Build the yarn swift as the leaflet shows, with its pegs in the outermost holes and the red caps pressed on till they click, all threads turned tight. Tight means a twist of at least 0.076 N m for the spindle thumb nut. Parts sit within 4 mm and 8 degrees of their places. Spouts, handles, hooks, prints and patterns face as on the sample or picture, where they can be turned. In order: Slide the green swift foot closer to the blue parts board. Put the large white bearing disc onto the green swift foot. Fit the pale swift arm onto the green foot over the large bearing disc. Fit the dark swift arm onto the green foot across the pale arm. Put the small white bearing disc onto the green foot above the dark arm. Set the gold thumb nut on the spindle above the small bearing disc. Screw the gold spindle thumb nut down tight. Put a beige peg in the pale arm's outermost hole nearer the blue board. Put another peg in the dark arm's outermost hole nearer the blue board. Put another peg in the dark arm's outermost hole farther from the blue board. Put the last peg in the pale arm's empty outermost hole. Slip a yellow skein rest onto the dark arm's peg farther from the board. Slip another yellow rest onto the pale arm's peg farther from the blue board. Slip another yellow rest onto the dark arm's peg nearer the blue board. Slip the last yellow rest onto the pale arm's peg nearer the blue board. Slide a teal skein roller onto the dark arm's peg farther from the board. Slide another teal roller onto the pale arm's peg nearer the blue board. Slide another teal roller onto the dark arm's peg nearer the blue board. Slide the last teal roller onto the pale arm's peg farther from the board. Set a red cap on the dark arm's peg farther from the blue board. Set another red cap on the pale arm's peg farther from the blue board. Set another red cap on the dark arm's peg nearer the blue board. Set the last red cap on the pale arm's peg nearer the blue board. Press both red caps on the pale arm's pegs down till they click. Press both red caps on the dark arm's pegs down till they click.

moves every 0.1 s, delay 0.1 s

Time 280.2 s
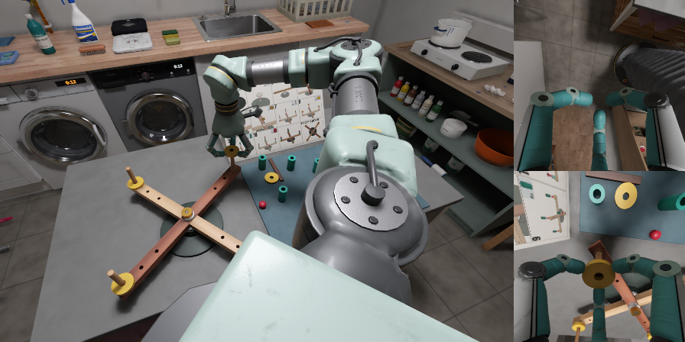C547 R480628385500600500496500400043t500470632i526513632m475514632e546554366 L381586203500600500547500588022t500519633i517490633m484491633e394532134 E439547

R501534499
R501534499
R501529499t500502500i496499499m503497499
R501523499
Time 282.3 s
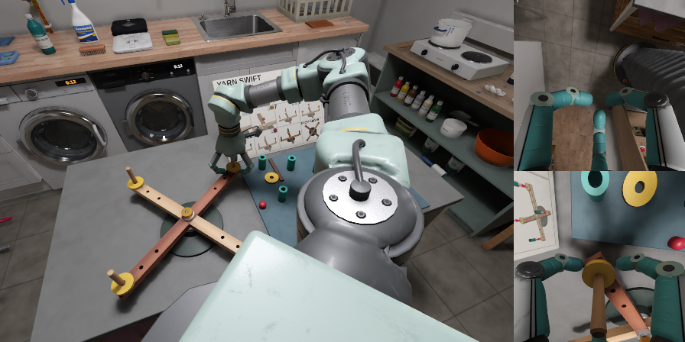C547 R480644385500600500496500400053t500466635i531517636m470517635e543558366 L381586203500600500547500588022t500519633i517490633m484491633e394532134 E439547

R500495499
R500488499
R500475499
R500459499
R501448499
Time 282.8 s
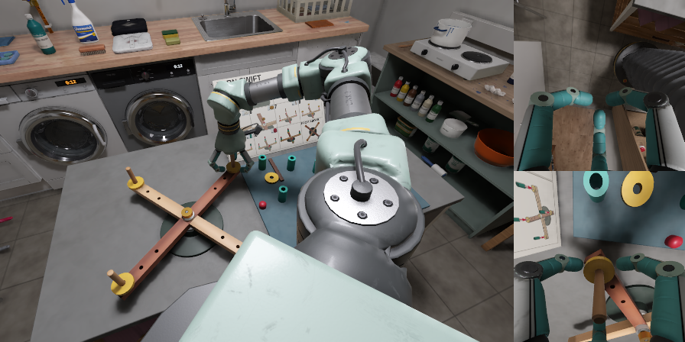C547 R480640385500600500496500400053t500466635i531517636m470517635e543558366 L381586203500600500547500588022t500519633i517490633m484491633e394532133 E439547

R501442499
R501448499
R501459499
R500473498
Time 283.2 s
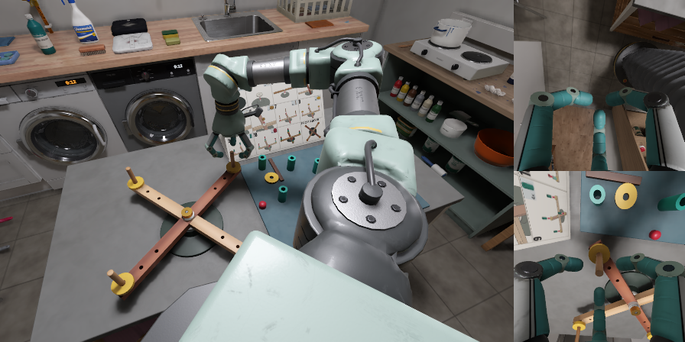C547 R480624385500600500496500400053t500466635i531517636m470517635e546554365 L381586203500600500547500588022t500519633i517490633m484491633e394532134 E439547

hold
R501493499
R501496499
hold
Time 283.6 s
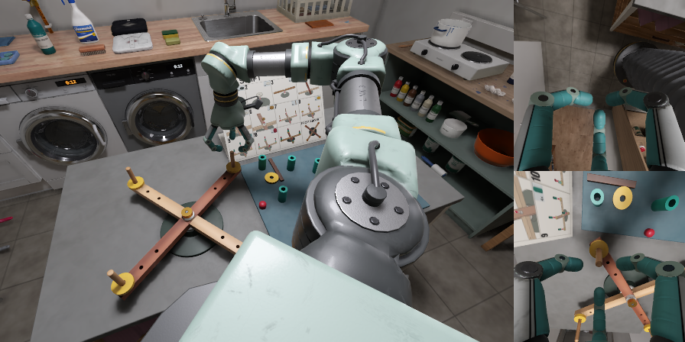C547 R480620385500600500496500400053t500466635i531517636m470517635e547553365 L381586203500600500547500588022t500519633i517490633m484491633e394532134 E439547

hold
hold
B497497502
B489488509
B478476519
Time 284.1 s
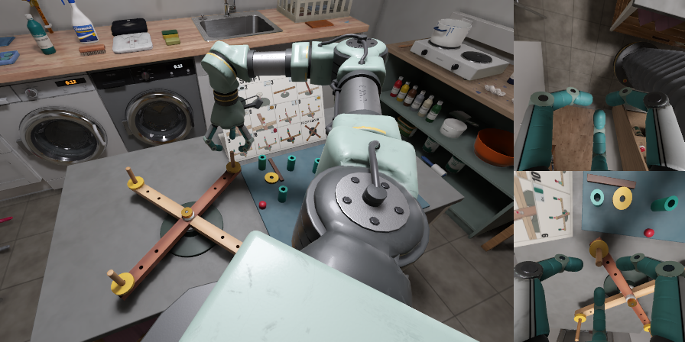C547 R480619385501600500496500400053t500466635i531517636m470517635e549553366 L382586203501600500547500588022t500519633i517490633m484491633e396532134 E439547

B468465528
B461459533
B459456534
B463460532
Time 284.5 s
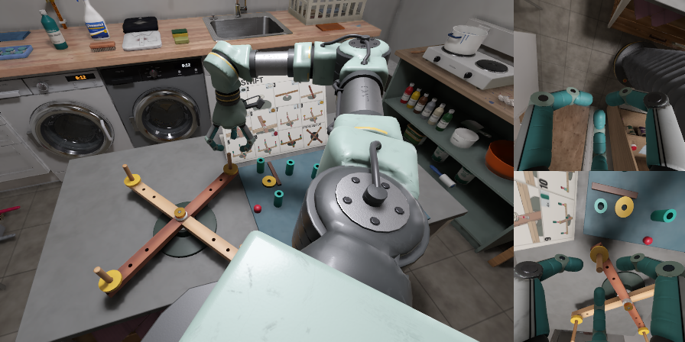C547 R481619385500600500496500400053t500466635i531517636m470517635e551553367 L383585203500600500547500588022t500519633i517490633m484491633e399532133 E439547

B471468526
B482480517
B491490508
B490492508
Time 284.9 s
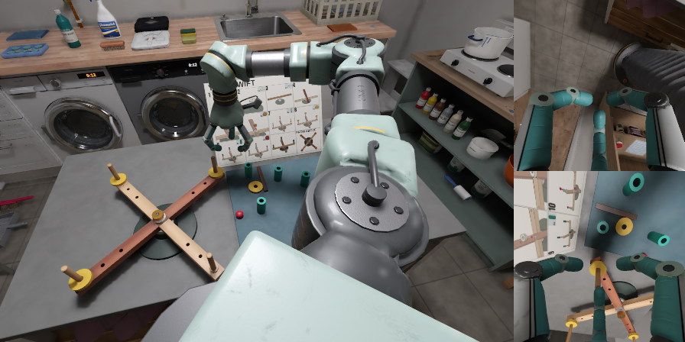C547 R478620384500600500496500400053t500466635i530517636m470517635e543553365 L380585203499600500547501588022t500519633i517490633m484491633e390532133 E439547

B479484516
B466472526
B457464532
B453462533
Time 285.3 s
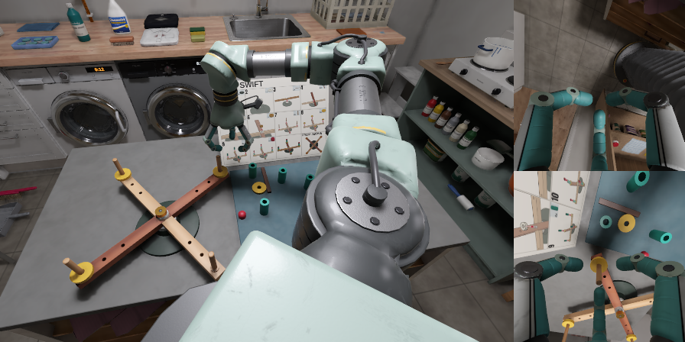C547 R482619385502600500496500400053t500466635i530517636m470517635e555553367 L384587203502600500547499588022t500519633i517490633m484490633e403532133 E440547

B455464532
B464470527
B477480519
B491492508
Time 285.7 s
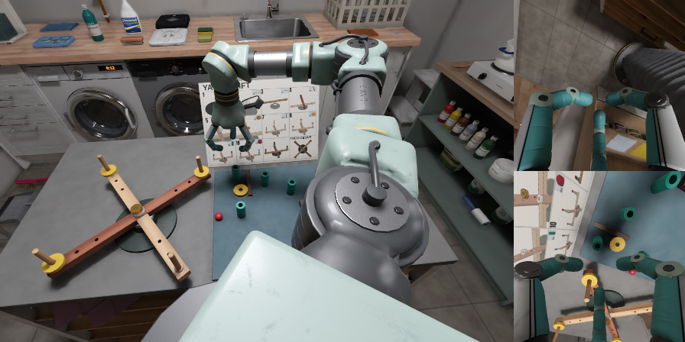C547 R478619385499600500496500400053t500466635i530517636m470517635e543553365 L380584203499600500547501588022t500519633i517490633m484491633e390532134 E439547

hold
hold
hold
hold
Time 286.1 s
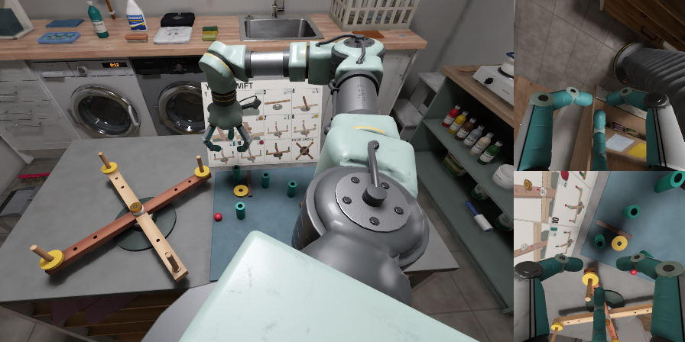C547 R479620384501600500496500400053t500466635i530517636m470517635e547553365 L381586202501600500547500588022t500519633i517490633m484491633e395532133 E439547

hold
hold
hold
hold
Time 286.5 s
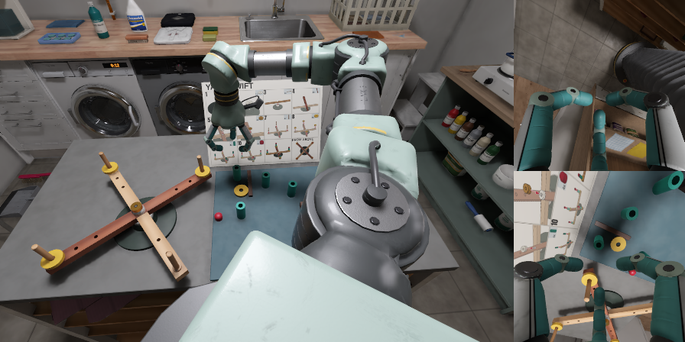C547 R480619385500600500496500400053t500466635i530517636m470517635e547553365 L382585203500600500547500588022t500519633i517490633m484491633e393532133 E439547

hold
hold
hold
hold
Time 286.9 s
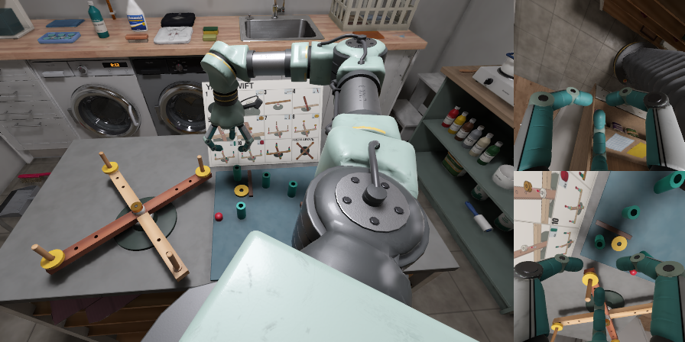C547 R480620385501600500496500400053t500466635i530517636m470517635e547553365 L381586203500600500547500588022t500519633i517490633m484491633e394532134 E439547

hold
R501497498500501500500
R502497496500503500500
R504505490500507500500
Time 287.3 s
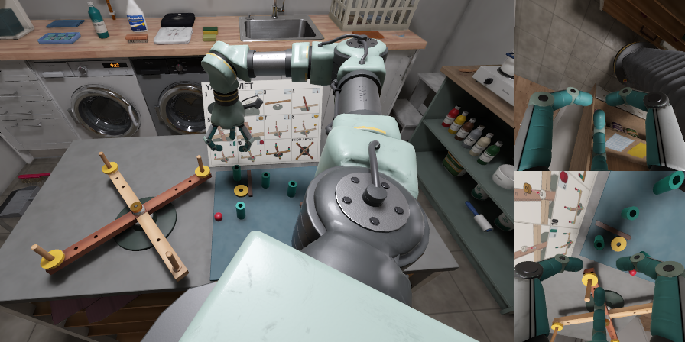C547 R480619385500600500496500400053t500466635i530517636m470517635e547553365 L381585203500600500547500588022t500519633i517490633m484491633e394532134 E439547

R508516485500511500500
R511529479500515500500
R513537476500517500500
R513542475500518500500
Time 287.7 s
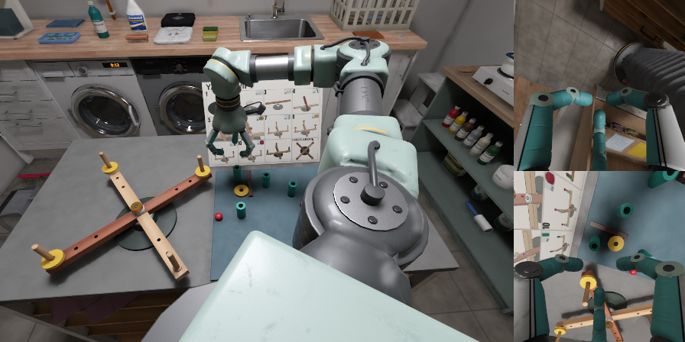C547 R481623381500600500487500401053t500466635i530517636m470517635e549554365 L381586203500600500547500588022t500519633i517490633m484491633e394532134 E439547

R513544475500518500500
R511542479500516500500
R509539482500513501500
R506530488
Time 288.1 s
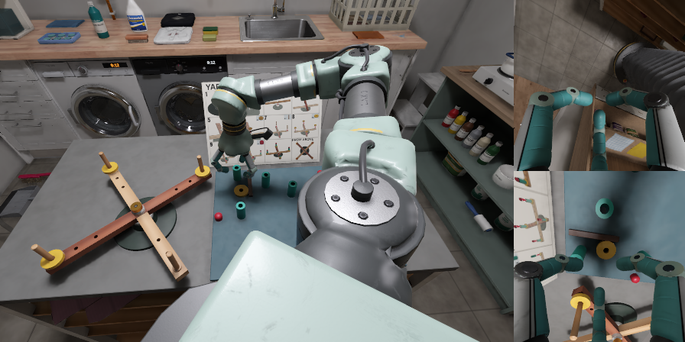C547 R485636374501600500469500405053t500466635i530517636m470517635e551556364 L381585203500600500547500588022t500519633i517490633m484491633e394532134 E439547

R504523492500505501500
R502513496
hold
hold
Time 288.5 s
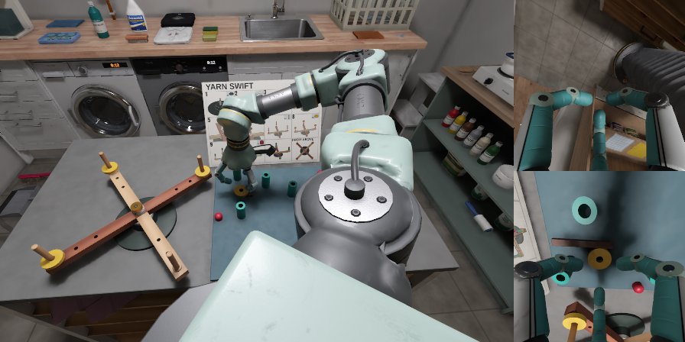C547 R486645371500600500462500408053t500466635i530517636m470517635e551558364 L381586203500600500547500588022t500519633i517490633m484491633e394532134 E439547

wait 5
R500498500
hold
hold
R500499499
hold
hold
Rt500509504i492496504m508495504
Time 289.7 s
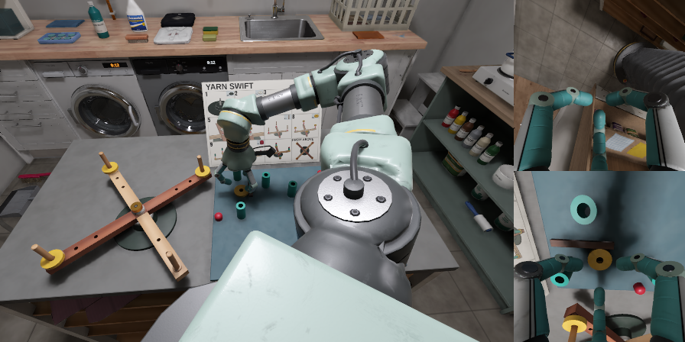C547 R486645372500600500461500408053t500466635i530517636m470517635e551558364 L381586203500600500547500588022t500519633i517490633m484491633e394532134 E439547

hold
Rt500507503i493496504m507496504
Rt500502502i499500504m501500504
Rt500500502i502502505m498502505
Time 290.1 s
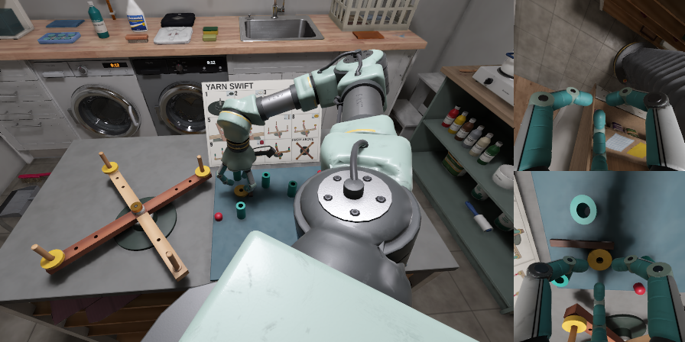C547 R486645372500600500461500408038t500474639i524514640m477513640e551558364 L381586203500600500547500588022t500519633i517490633m484491633e394532134 E439547

Ri504503504m496502504
Rt500497503i504502504m495503504
Rt500492505i503501502
hold
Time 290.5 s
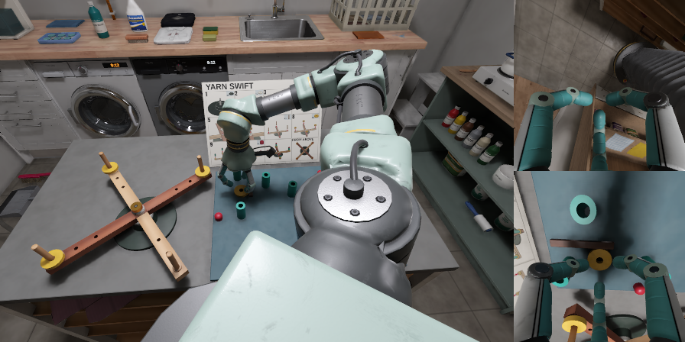C547 R486645372500600500461500408044t500474642i528516646m473516645e551558364 L381586203500600500547500588022t500519633i517490633m484491633e394532134 E439547

hold
Rt500498501
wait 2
R500504499
R500509499
R500516499
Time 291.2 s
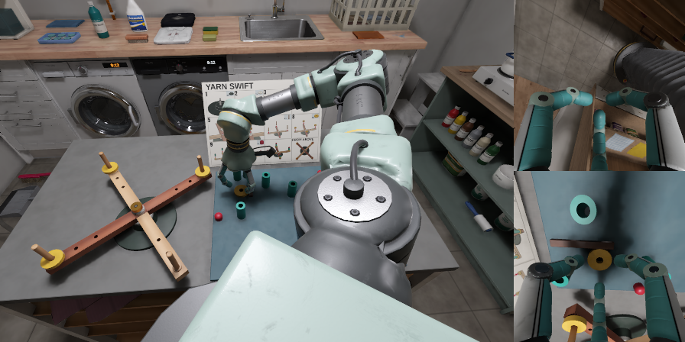C547 R486646372500600500461500408051t500466647i529517647m471517647e551558364 L381586203500600500547500588022t500519633i517490633m484491633e394532134 E439547

R500519498
R500518498
R501514498
R501508499
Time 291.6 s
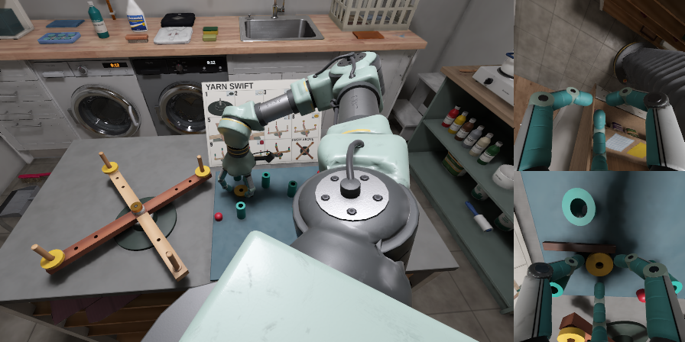C547 R486651371500600500461500408051t500466647i529517647m471517647e549560365 L381586203500600500547500588022t500519633i517490633m484491633e394532134 E439547

hold
hold
Ri501501500
hold
hold
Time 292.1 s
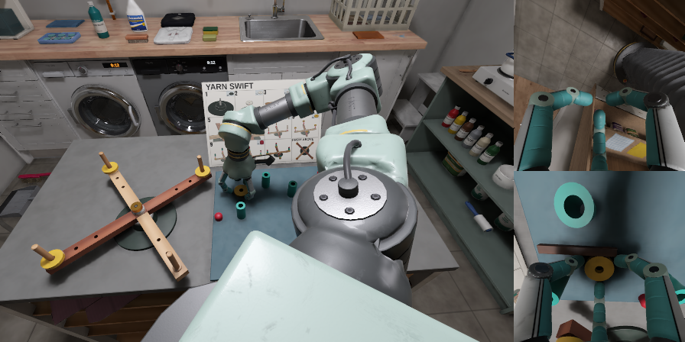C547 R486653371500600500461500408051t500467647i529517647m471517647e548561365 L381586203500600500547500588022t500519633i517490633m484491633e394532134 E439547

R501499499t500501500i499499500m501499500
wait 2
Rt500501500
Rm501499500
hold
Rt500501500
Rm501500500
Ri500499500
Rt500501500i500498500m501500500
hold
Rm501499500
Rt500501500
hold
Rm501499500
R499499496t500501500
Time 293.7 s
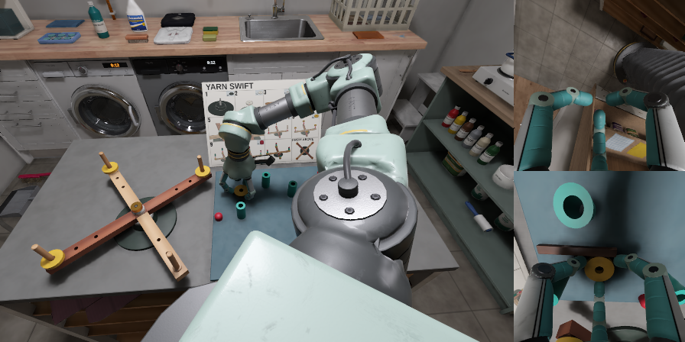C547 R486653371500600500461500408046t500470646i529516647m474515646e548561365 L381586203500600500547500588022t500519633i517490633m484491633e394532134 E439547

R498499492
R496499486m501500500
R495499482
R495499482t500501500
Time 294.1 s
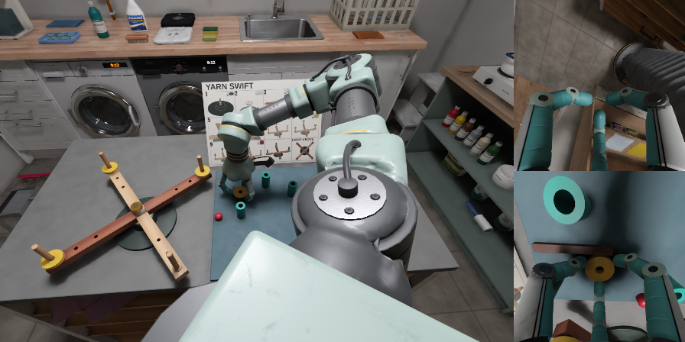C547 R485653369500600500461500408045t500470646i529515647m475515646e547561365 L381586203500600500547500588022t500519633i517490633m484491633e394532134 E439547

R495498485m501499500
R497498490
hold
Rt500501500
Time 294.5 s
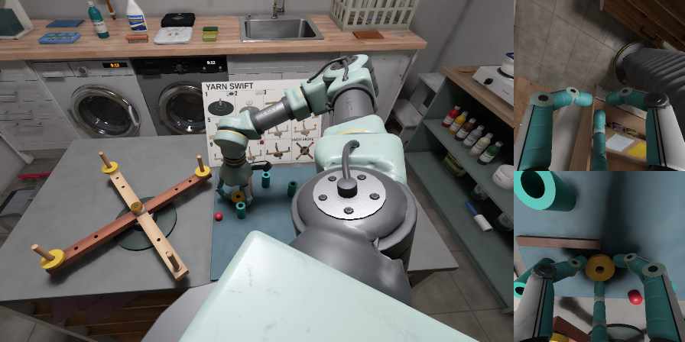C547 R484653365500600500461500408044t500471647i529515647m475515647e546561365 L381586203500600500547500588022t500519633i517490633m484491633e394532134 E439547

hold
R501499499m500498500
Rt500501500
hold
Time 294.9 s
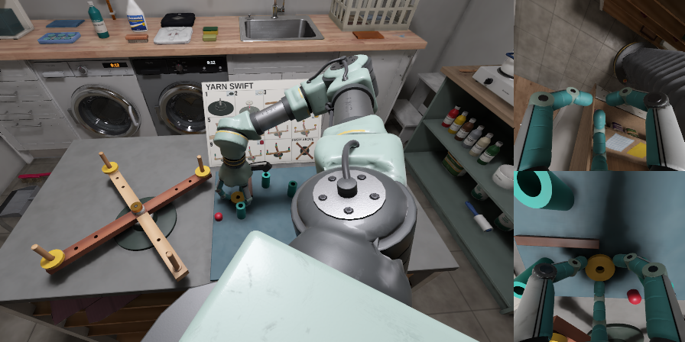C547 R484653365500600500461500408044t500471647i529515647m475514647e546561365 L381586203500600500547500588022t500519633i517490633m484491633e394532134 E439547

Rm501499500
Rt500499499i501502500m499500500
hold
hold
Rt500497500m499501500
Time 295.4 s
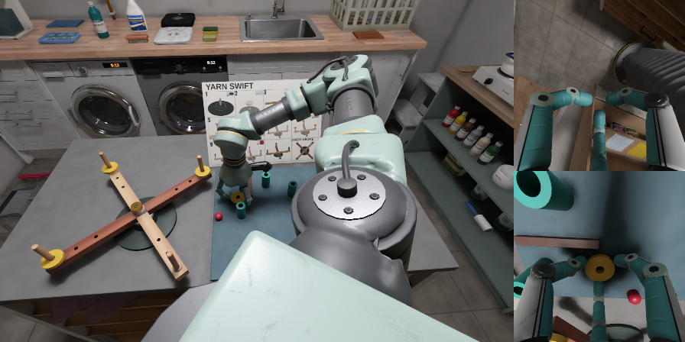C547 R484653365500600500461500408046t500470646i529517647m474514647e546561365 L381586203500600500547500588022t500519633i517490633m484491633e394532134 E439547

hold
Rt500497501
Rt500498501m499501500
hold
Rt500499500m499501500
hold
Rm499501500
hold
Rm499501500
hold
Rm499501500
R501497499500499500500t500495494i504503494m495503494
